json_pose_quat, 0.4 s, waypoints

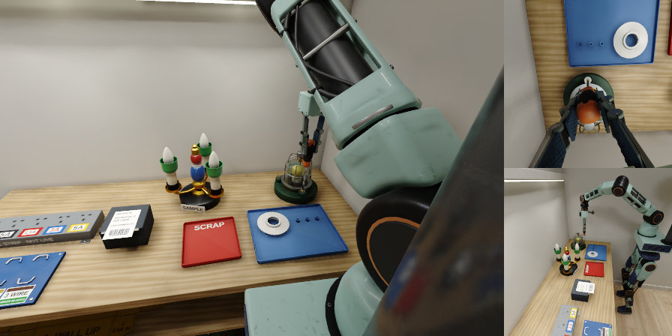R 602 -115 235, 0 0 -100, -24 97 0, 31. Base. Camera -87 187 580, 85 -13 -51, -14 -99 2
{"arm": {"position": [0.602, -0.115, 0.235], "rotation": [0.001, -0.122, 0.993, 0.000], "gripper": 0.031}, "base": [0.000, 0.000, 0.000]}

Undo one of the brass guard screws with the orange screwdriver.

{"arm": {"position": [0.602, -0.115, 0.229], "rotation": [0.002, -0.477, 0.879, -0.002], "gripper": 0.000}}
